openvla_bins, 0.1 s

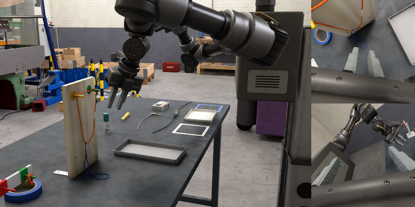R 41 -313 1354, -1 35 -94, -92 37 14, 110. L -134 4 1118, -37 84 39, 86 14 49, 23. Camera 529, 0 -97 -25

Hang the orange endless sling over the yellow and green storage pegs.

128 128 128 128 128 128 255 127 138 128 133 117 122 53
